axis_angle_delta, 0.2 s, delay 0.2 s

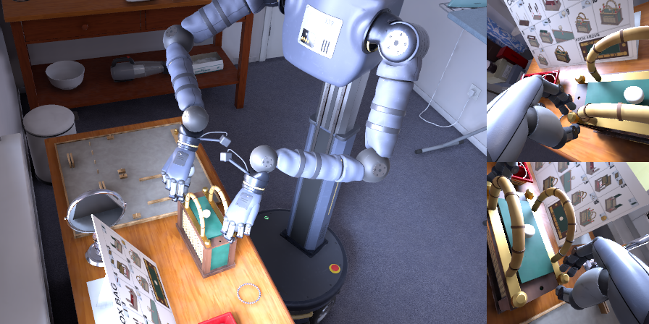R 554 -75 148, 0 0 -100, 93 36 0, 21, tips 15 29 125, 24 65 125, 7 65 125, -10 40 66, -21 39 59. L 548 125 148, 0 0 -100, -97 -26 0, 21, tips 15 -29 124, 24 -65 125, 7 -65 125, -10 -40 66, -21 -39 60. Base. Camera 1247 684 1202, -58 -46 -67, -68 73 9

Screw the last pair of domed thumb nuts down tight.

right position: 0.0 0.0 0.0; rotation: 0.00 0.01 1.00 1.0; gripper: 1.1; thumb: 0.0 0.6 -0.1; index: -0.1 -0.5 0.0; middle: 0.0 -0.3 0.0; ring: 0.0 0.0 0.0; little: 0.0 0.0 0.0
left position: 0.0 0.0 0.0; rotation: 0.02 0.00 1.00 1.3; gripper: 0.7; thumb: 0.0 -0.5 0.0; index: 0.0 0.7 0.0; middle: 0.0 0.7 0.0; ring: 0.0 0.0 -0.1; little: 0.0 0.0 0.0
base: 0.0 0.0 0.0
